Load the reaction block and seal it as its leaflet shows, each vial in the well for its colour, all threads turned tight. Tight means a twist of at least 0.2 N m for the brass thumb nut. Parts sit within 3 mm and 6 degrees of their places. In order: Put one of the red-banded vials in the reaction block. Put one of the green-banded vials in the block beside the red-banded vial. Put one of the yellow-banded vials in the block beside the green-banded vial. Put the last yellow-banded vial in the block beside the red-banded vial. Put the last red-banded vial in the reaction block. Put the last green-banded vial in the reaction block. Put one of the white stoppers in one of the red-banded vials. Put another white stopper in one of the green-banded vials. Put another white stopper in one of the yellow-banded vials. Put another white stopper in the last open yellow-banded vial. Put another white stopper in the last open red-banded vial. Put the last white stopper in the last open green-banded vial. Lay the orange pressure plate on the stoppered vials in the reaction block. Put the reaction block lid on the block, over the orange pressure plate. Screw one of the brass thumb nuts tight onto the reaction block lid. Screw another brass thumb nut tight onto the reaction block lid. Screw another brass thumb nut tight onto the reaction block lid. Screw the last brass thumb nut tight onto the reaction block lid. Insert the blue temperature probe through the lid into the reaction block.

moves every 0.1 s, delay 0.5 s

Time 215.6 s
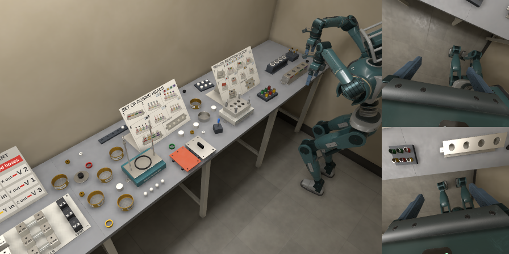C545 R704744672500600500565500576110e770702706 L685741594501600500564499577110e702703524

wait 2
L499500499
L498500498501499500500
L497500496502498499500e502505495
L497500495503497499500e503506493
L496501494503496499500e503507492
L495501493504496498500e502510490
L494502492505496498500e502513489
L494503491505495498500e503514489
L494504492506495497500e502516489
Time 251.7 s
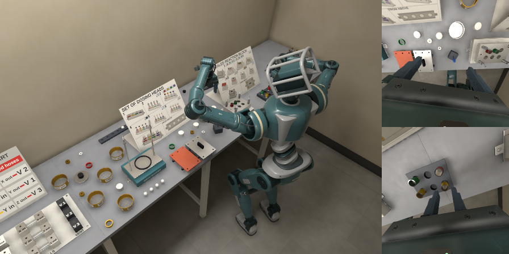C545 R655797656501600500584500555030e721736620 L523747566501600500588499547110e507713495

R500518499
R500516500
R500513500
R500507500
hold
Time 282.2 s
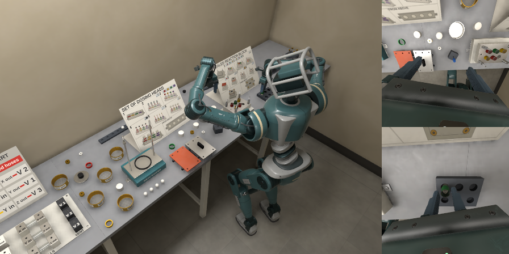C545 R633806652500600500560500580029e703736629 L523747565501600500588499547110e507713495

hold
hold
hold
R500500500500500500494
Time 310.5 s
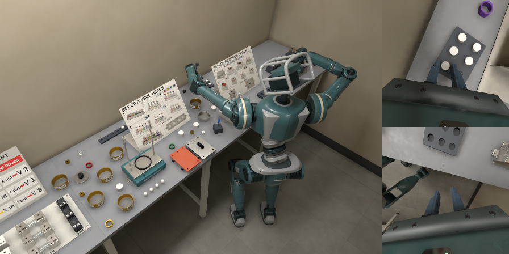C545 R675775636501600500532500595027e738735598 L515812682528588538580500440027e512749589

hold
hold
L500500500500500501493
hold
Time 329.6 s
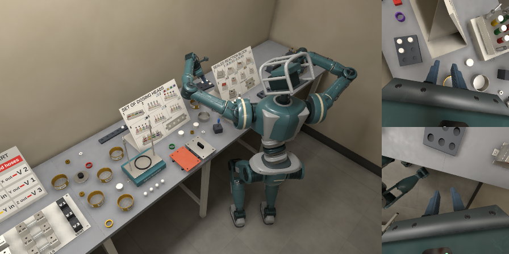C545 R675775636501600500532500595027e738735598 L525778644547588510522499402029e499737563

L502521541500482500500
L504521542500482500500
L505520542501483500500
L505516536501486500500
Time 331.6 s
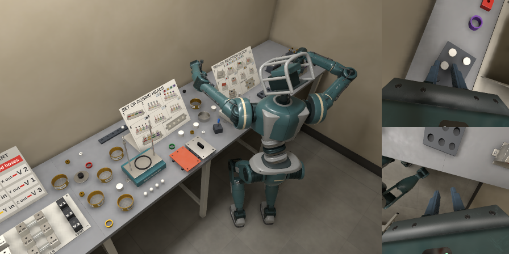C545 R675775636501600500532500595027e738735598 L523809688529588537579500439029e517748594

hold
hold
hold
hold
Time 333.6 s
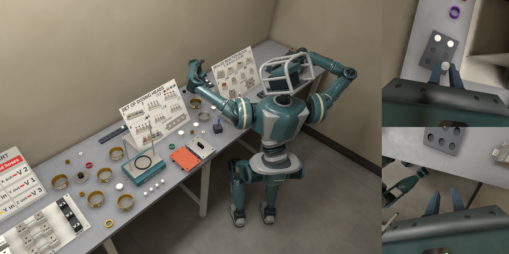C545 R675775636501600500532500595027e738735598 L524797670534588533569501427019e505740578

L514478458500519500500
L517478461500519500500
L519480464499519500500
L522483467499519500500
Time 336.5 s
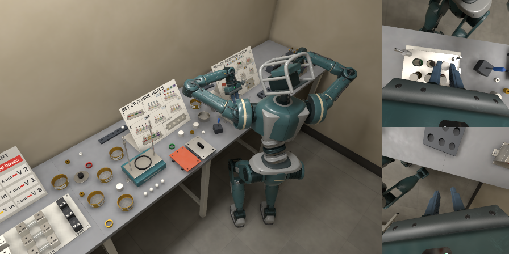C545 R675775636501600500532500595027e738735598 L576786592529589463421500439019e501735566

L500505500
L500505500
L500505500
L500504500
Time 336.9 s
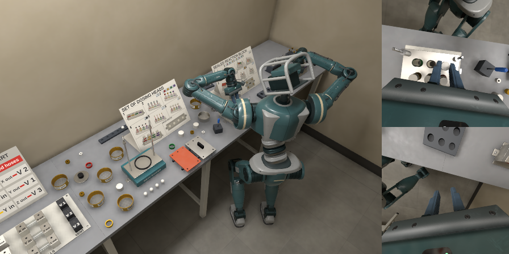C545 R675775636501600500532500595027e738735598 L576788592529588462421499439019e501736567

hold
L500500500
hold
hold
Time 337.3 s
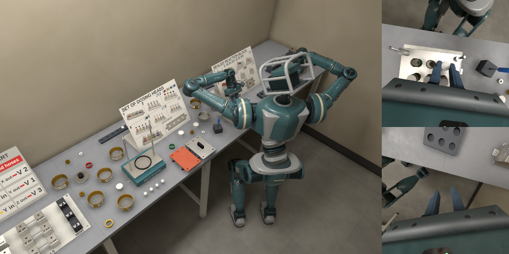C545 R675775636501600500532500595027e738735598 L576790592529588462421499439019e501736568

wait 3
L500500500500500500510
L500500500500500500508
hold
hold
L499494501
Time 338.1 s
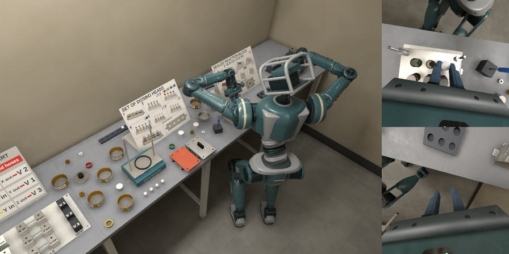C545 R675775636501600500532500595027e738735598 L576790592528588462421499439019e501736568

L496482502500498500500
L490473506500494500500
L479471513500487500500
L469473517500483500500
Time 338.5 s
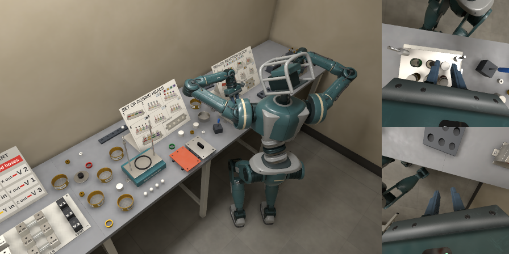C545 R675775636501600500532500595027e738735598 L576790592529588462421499439027e501736568

L462478519500481500500
L460484519500481500500
L459487520500482500500
L460488521500482500500
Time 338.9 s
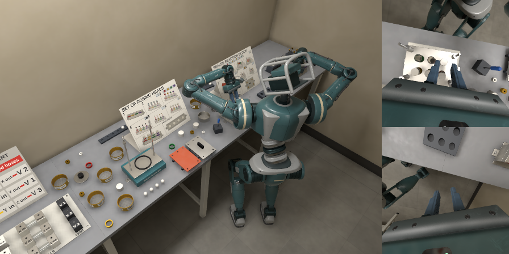C545 R675775636501600500532500595027e738735598 L573782594531588465425500434027e500735565

L462491523500481501500e497502489
L465496525500481501500
L469501529500481501500
L472508533500481500500
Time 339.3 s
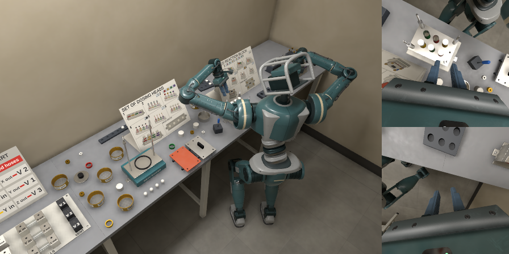C545 R675775636501600500532500595027e738735598 L556772602540588475447500415027e495739555

L476513536500481500500
L479517539500481501500
L483521542500482501500
L486525545500482500500
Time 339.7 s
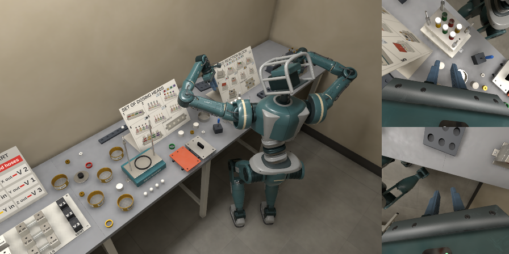C545 R675775636501600500532500595027e738735598 L540769612546588488473500404027e494741550

L489525545501482500500e508496523
L493525545501483500500
L499524545501484500500
L504523543500486501500
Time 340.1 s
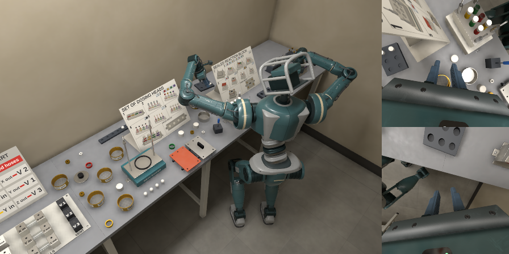C545 R675775636501600500532500595027e738735598 L530775628548588500502500400027e495741554

L509521542500488501500
L514520542501490500500
L518519540501491500500
L519519539501492500500
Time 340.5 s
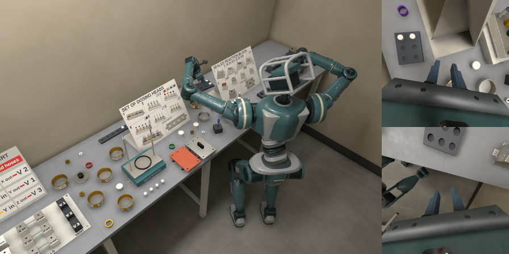C545 R675775636501600500532500595027e738735598 L525785648546588513527499404027e498740564

L520518538501493500500
L519516535500494500500
L515512527500495500500
L511508517501496500500
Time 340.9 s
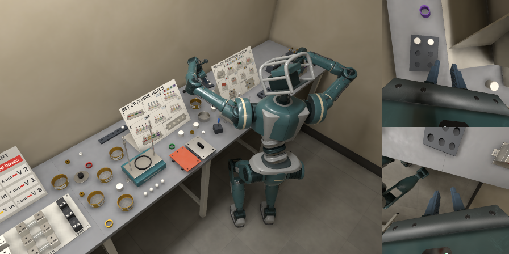C545 R675775636501600500532500595027e738735598 L529794666543588520544499410027e505741578

L505504507
hold
hold
L499510500
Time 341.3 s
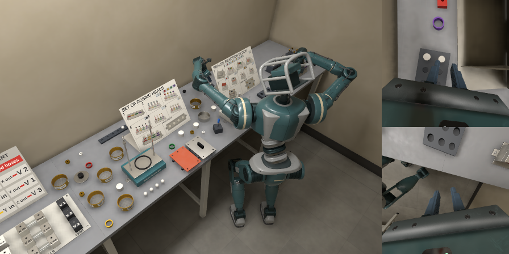C545 R675775636501600500532500595027e738735598 L536801681541588524553499415027e515745592

L498520500499500501500
L498523500
L500519500
L500510500
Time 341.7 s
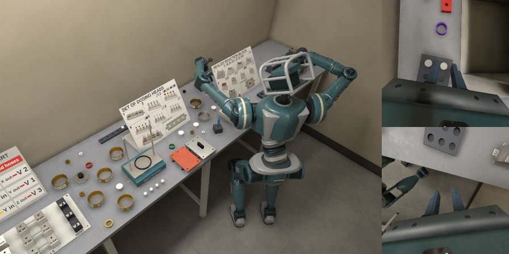C545 R675775636501600500532500595027e738735598 L538803684540588526555500416027e519747596

hold
L500500500
L500500500500500500486
L500500500
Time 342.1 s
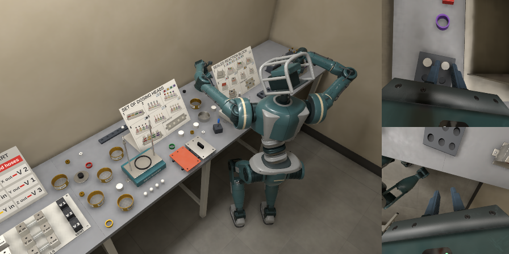C545 R675775636501600500532500595027e738735598 L538810684539589525555500416027e519750596

hold
hold
hold
L500500500500500500492
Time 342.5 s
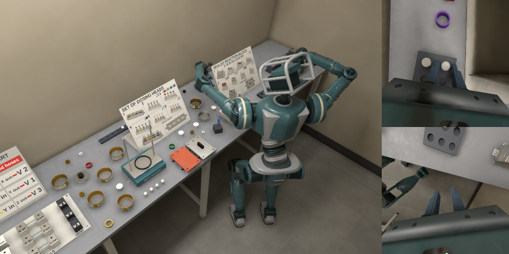C545 R675775636501600500532500595027e738735598 L538812684539589525555500416027e519751597

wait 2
L500493500
L499485499
L496479494500501500500
L492479486500503500500e489484487
L485478475500505500500
L480479466500506500500
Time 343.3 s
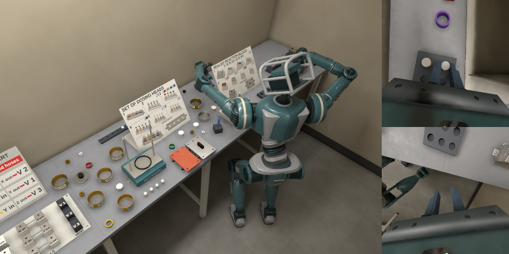C545 R675775636501600500532500595027e738735598 L538812684539589525555500416019e519751597

L479480462500507500500
L480479461500508500500
L484479459499509500500
L489479457499511500500
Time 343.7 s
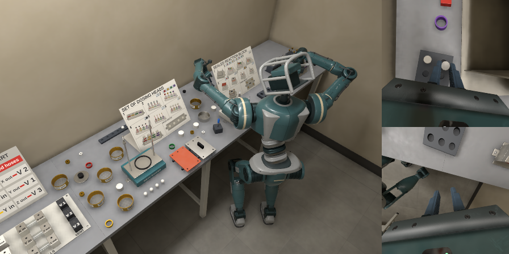C545 R675775636501600500532500595027e738735598 L536804682539589525553500415019e517746593

L495478456499513500500
L501478455500515500500
L506479455500516500500
L509479455499517500500
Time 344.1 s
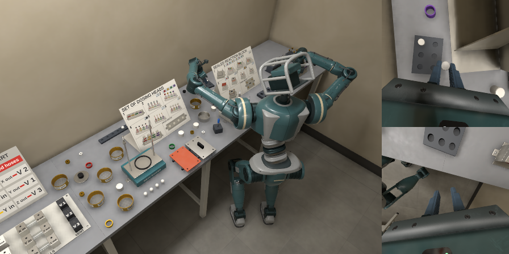C545 R675775636501600500532500595027e738735598 L527795666542588521545501410019e506741579

L512479455499517500500
L514480456499518500500e494502477
L518483460499518500500e496501482
L524485464499519499500e498500489
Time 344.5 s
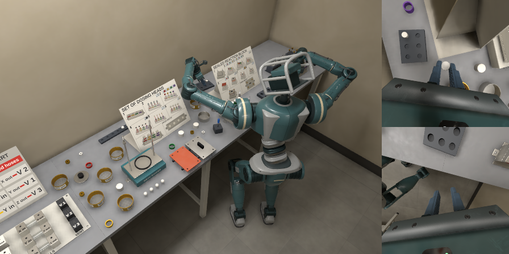C545 R675775636501600500532500595027e738735598 L525786646545588513527501404019e498740564

L530489469499519500500
L535493476499518500500
L541496482500519499500
L544500486500519499500
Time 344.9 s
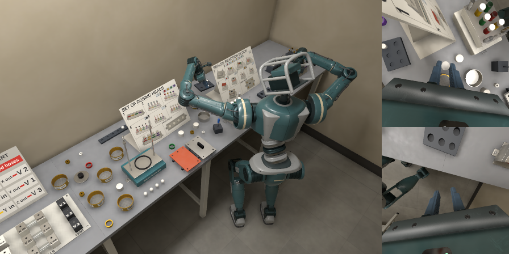C545 R675775636501600500532500595027e738735598 L530777627546589502502501400019e494742553

L547504488500518500500
L546508488500517500500e512484524
L543512487500517499500
L539516485500516499500
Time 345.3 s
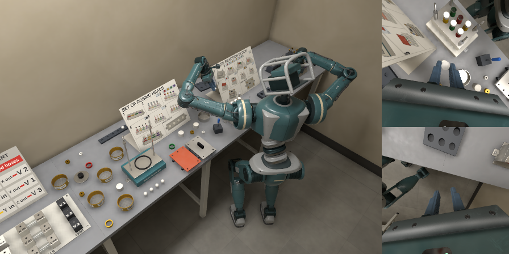C545 R675775636501600500532500595027e738735598 L542772613545589488475500403019e494741551

L536520483500514499500
L532520483500512499500
L524517486500510499500
L515513490500507500500
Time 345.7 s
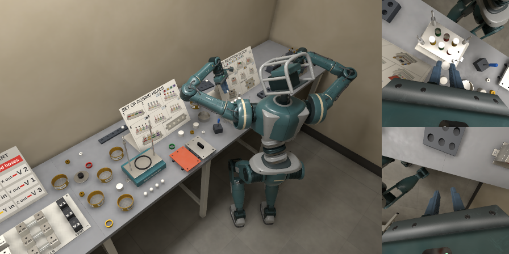C545 R675775636501600500532500595027e738735598 L562774608540589477449500414019e498735560

L508508495
hold
L500500500
hold
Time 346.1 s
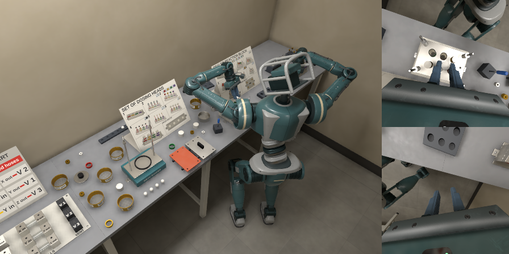C545 R675775636501600500532500595027e738735598 L578782601534588468432500427019e503733569

hold
L500502501
L500504502
L500505502
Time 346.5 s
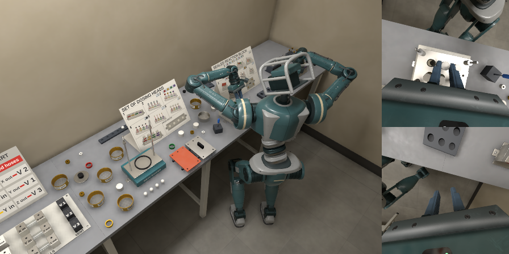C545 R675775636501600500532500595027e738735598 L582786598532588466427500431019e504733572

L500506501
L500506500
L500506499
L500505500
L500505500
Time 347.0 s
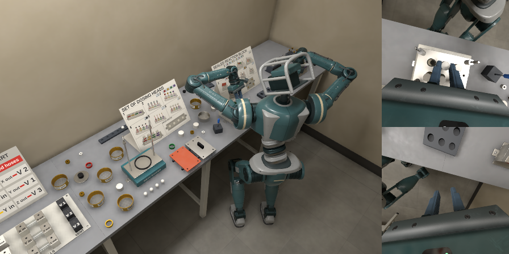C545 R675775636501600500532500595027e738735598 L582787599532588466427500431019e504733573

hold
hold
L500502500499501499510
L500502500499501499507
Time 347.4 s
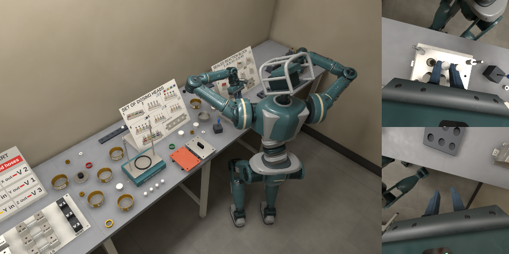C545 R675775636501600500532500595027e738735598 L582789599532588466427500431019e504734573

L500501500500500500500
hold
L499497500e501495498
L497487501
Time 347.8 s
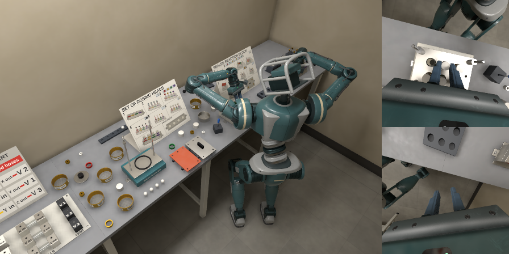C545 R675775636501600500532500595027e738735598 L582790599532588466427500431020e504734573

L493477504500499500500
L481473509500496500503
L469473514500492500500
L464478515500487501500
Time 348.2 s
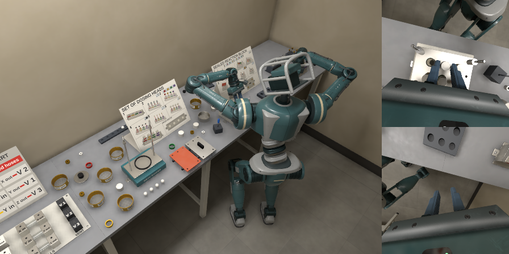C545 R675775636501600500532500595027e738735598 L582791599533588465427500432027e504735574

L464483515500484501500
L465486514500482500500
L465487514499481500500
L464488515499481501500
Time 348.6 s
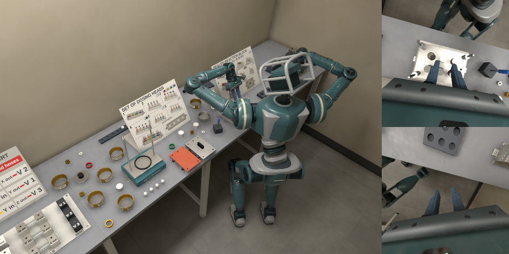C545 R675775636501600500532500595027e738735598 L576781601534588467430500429030e503733570

L466490515500482501500e495503485
L468493517500482501500
L470496520500481500500
L472500522500481500500
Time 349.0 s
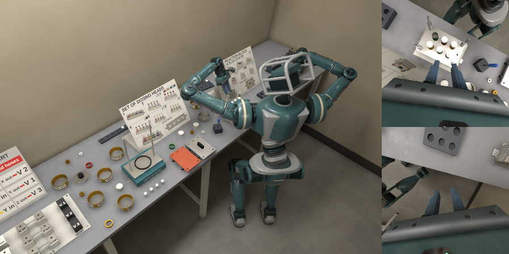C545 R675775636501600500532500595027e738735598 L560773608542588477450501413030e498736560

L474504524500482501500
L476509526500482501500
L477513529500481500500
L480516531500481500500
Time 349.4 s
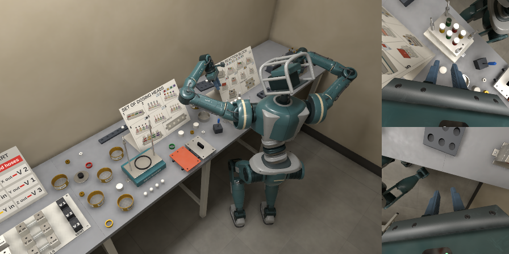C545 R675775636501600500532500595027e738735598 L546769615546588488476500403030e495738553

L481520534500481500500
L484522536501482501500
L485523537501481501500e505497515
L489523540500481500500e508495520
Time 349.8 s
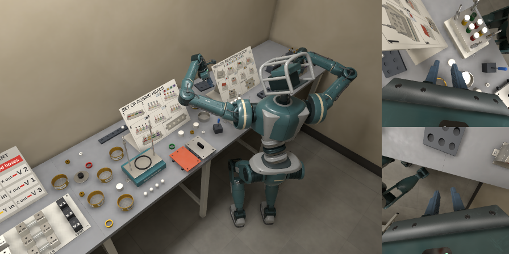C545 R675775636501600500532500595027e738735598 L535771625547588501504499400030e495740553

L492522542500482500500
L497522543501483500500
L501520542501485500500
L506519542501487500500
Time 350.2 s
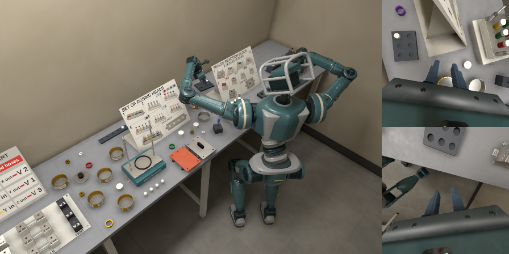C545 R675775636501600500532500595027e738735598 L526780640545588514532499405030e496741557

L510517542500488500500
L513516542500489500500
L514516543501489500500
L514516542501489500500
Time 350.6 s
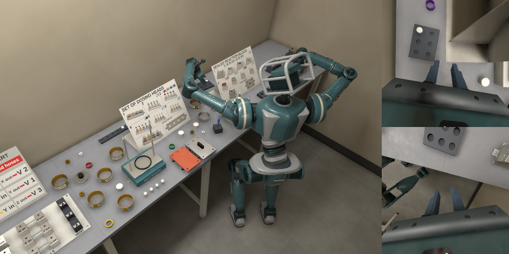C545 R675775636501600500532500595027e738735598 L523790658540588525556499417030e500740568

L513515539500490500500
L511512532500492500500
L508509523501494500500
L505504512
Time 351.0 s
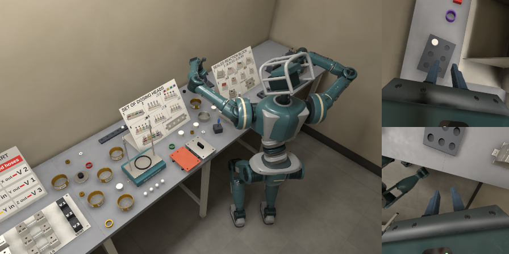C545 R675775636501600500532500595027e738735598 L527797677534588532570499428030e508741583

hold
hold
L500500500
L500502500
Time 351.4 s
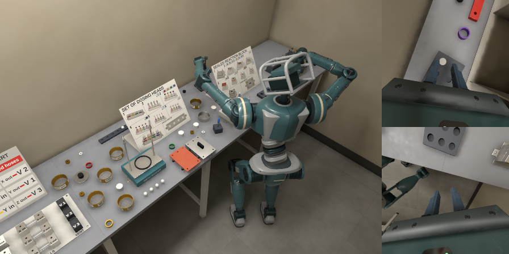C545 R675775636501600500532500595027e738735598 L531803692530588536579499438030e520746597

L498509500500500501500
L497517500
L498519500
L500516500500499500500
L500509500
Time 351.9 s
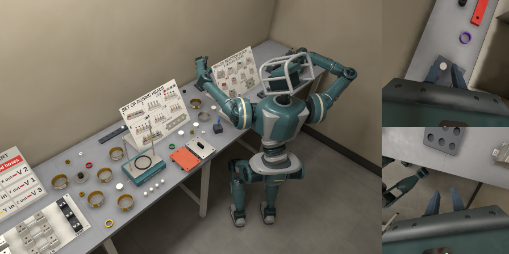C545 R675775636501600500532500595027e738735598 L532804694529588537580499440030e523748599

hold
L500500500
L500500500500500500484
hold
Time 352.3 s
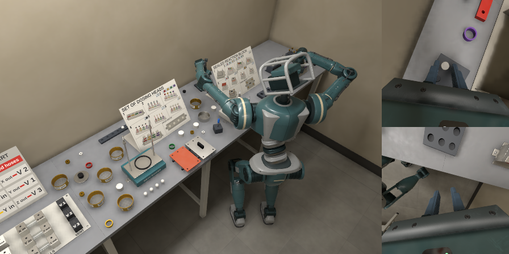C545 R675775636501600500532500595027e738735598 L531809694528588537580500440030e523750599

hold
hold
hold
L500500500500500500493
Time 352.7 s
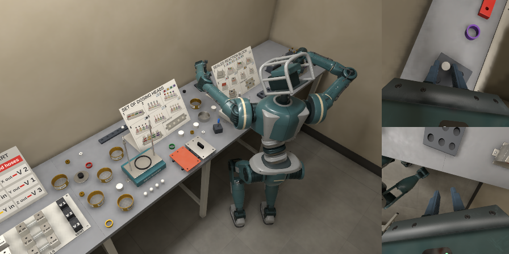C545 R675775636501600500532500595027e738735598 L531812694528588538580500440030e523752599

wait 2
L500493500
L500485499500501500500
L498480492500502500500
L496479483500503500500
L492480470500506500500
L490482459500509500500e469480465
